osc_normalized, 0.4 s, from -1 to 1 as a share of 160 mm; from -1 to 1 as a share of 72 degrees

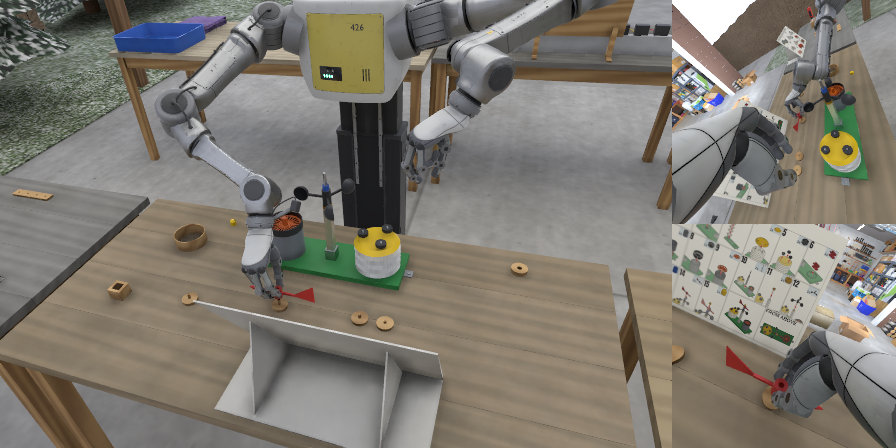R 685 -12 59, 1 24 -97, 100 -1 1, 14, tips 16 34 134, 26 64 135, 7 64 135, -11 45 61. L 525 303 322, 0 0 -100, -56 83 0, 24, tips 15 -31 134, 25 -70 136, 7 -71 135, -11 -44 71. Base. Camera 1404 446 847, -75 -30 -59, -33 94 -7

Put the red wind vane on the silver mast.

[-0.005, 0.001, 0.362, 0.000, 0.000, 0.000, 0.99, 0.000, 0.000, 0.000, 0.000, 0.000, 0.000, 0.000, 0.000, 0.000, 0.000, 0.012, -0.004, 0.000, 0.000, 0.000, 0.000, 0.000, 0.000, 0.55, 0.000, 0.000, 0.000, 0.000, 0.000, 0.000, 0.000, 0.000, 0.000, 0.000, 0.000, 0.000, 0.000, 0.000, 0.000]
